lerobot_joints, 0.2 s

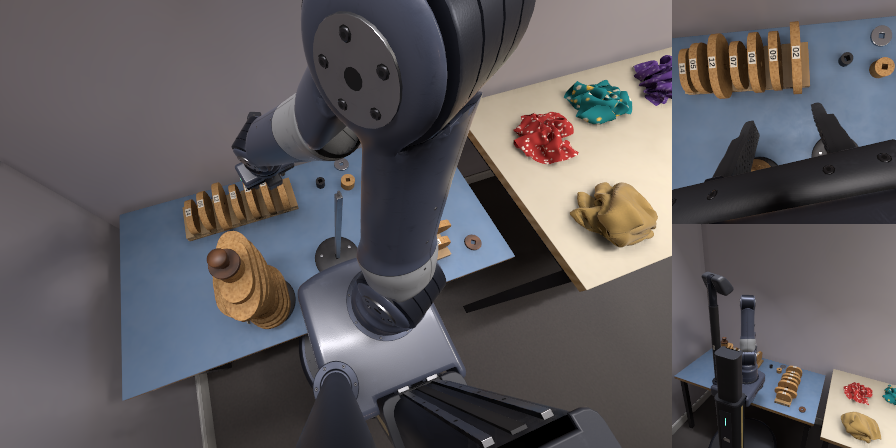R joints -29 18 116 -19 25 32, 413 162 321, 39 5 -92, 22 -98 3, 60. Torso joints 573. Base. Camera -2 134 876, 40 -14 -91, -33 -94 0
{"j1.pos": -29.2, "j2.pos": 18.3, "j3.pos": 116.0, "j4.pos": -19.3, "j5.pos": 25.4, "j6.pos": 32.4, "grip.pos": 54, "t1.pos": 572.8, "forward.pos": 0.0, "left.pos": 0.0, "turn_left.pos": 0.0}

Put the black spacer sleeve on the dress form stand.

{"j1.pos": -21.5, "j2.pos": 24.8, "j3.pos": 118.2, "j4.pos": -22.5, "j5.pos": 12.0, "j6.pos": 27.8, "grip.pos": 54, "t1.pos": 572.8, "forward.pos": 0.0, "left.pos": 0.0, "turn_left.pos": 0.0}
